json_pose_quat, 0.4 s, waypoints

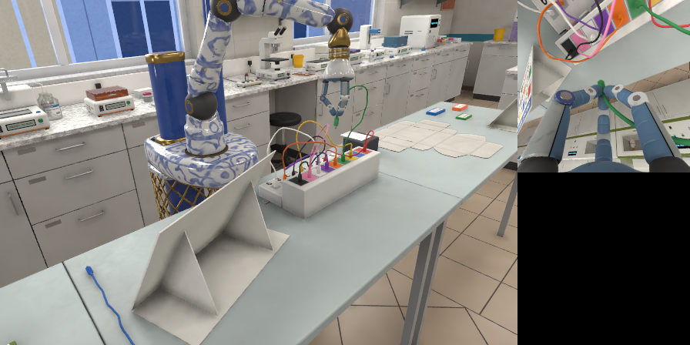R 467 228 321, 16 -15 -98, 86 50 6, 3, tips 0 -11 146, 7 4 147, -7 4 146. Base. Camera 1071 -592 593, -70 58 -42, 65 76 -4
{"arm": {"position": [0.467, 0.228, 0.321], "rotation": [0.105, 0.500, 0.859, -0.026], "gripper": 0.003, "thumb": [0.000, -0.011, 0.146], "index": [0.007, 0.004, 0.147], "middle": [-0.007, 0.004, 0.146]}, "base": [0.000, 0.000, 0.000]}

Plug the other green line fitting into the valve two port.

{"arm": {"position": [0.395, 0.319, 0.347], "rotation": [0.080, 0.736, 0.672, 0.012], "gripper": 0.000, "thumb": [0.000, -0.009, 0.146], "index": [0.007, 0.002, 0.146], "middle": [-0.005, 0.002, 0.145]}}
